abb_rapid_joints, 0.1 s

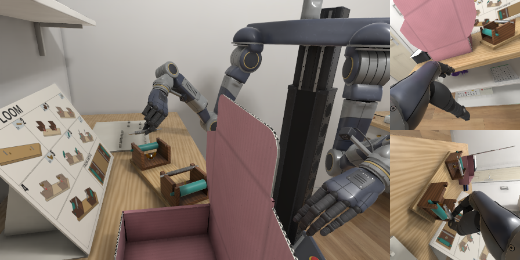R joints 30 28 -6 106 44 -97 -89, 521 -278 115, 58 -19 -79, 30 95 0, 1, tips 15 35 125, 16 58 126, 6 45 64, -10 42 57, -22 41 52. L joints 35 7 -1 113 45 -88 -31, 442 257 48, 18 -31 -93, -95 20 -25, 96, tips 15 12 123, 21 -106 124, 4 -106 125, -13 -107 122, -28 -104 102. Torso joints 520. Base. Camera 926 368 391, -66 -67 -34, -72 69 3
T_ROB_R: MoveAbsJ [30.3,28.4,-6.0,105.6,44.0,-97.0,-89.2], vmax, fine, tool0;
T_ROB_R: g_MoveTo 1.0;
T_ROB_R: Set_thumb [15.3,35.3,124.6];
T_ROB_R: Set_index [16.4,57.9,125.9];
T_ROB_R: Set_middle [6.3,44.7,63.7];
T_ROB_R: Set_ring [-9.8,42.2,56.6];
T_ROB_R: Set_little [-21.7,41.0,51.9];
T_ROB_L: MoveAbsJ [34.9,6.9,-0.8,113.5,45.1,-88.2,-30.6], vmax, fine, tool0;
T_ROB_L: g_MoveTo 96.0;
T_ROB_L: Set_thumb [15.0,12.0,123.1];
T_ROB_L: Set_index [21.1,-105.6,124.2];
T_ROB_L: Set_middle [4.0,-106.2,125.3];
T_ROB_L: Set_ring [-12.6,-106.9,121.5];
T_ROB_L: Set_little [-28.1,-104.4,102.2];
Set_torso [520.1];
Set_base [0.0,0.0,0.0];

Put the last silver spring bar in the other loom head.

T_ROB_R: MoveAbsJ [25.4,27.8,-8.9,104.9,43.1,-93.6,-88.0], vmax, fine, tool0;
T_ROB_R: g_MoveTo 0.0;
T_ROB_R: Set_thumb [16.7,45.4,121.6];
T_ROB_R: Set_index [16.9,48.4,123.0];
T_ROB_R: Set_middle [6.3,44.7,63.5];
T_ROB_R: Set_ring [-9.8,42.4,56.3];
T_ROB_R: Set_little [-21.2,40.4,52.4];
Set_base [0.1,-0.1,0.0];
